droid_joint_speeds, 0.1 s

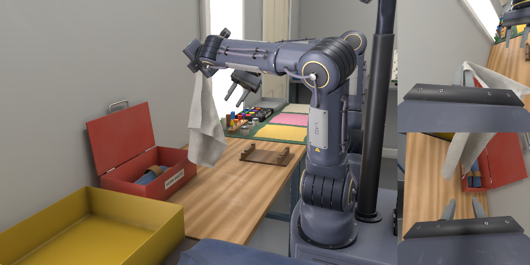R joints 35 4 41 93 13 62 -100, 465 -156 280, 35 57 -74, 90 1 43, 40. L joints 87 0 105 92 42 33 -114, 506 61 443, 66 -72 -21, -58 -31 -76, 2. Torso joints 422. Camera -61 1112 560, 45 -85 -28, -89 -46 -4

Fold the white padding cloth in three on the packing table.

[0.00, 0.00, 0.00, 0.00, 0.00, 0.00, 0.00, 0.64, -0.40, -0.04, -0.06, -0.24, -1.50, 0.13, 1.33, 1.00, 0.001]
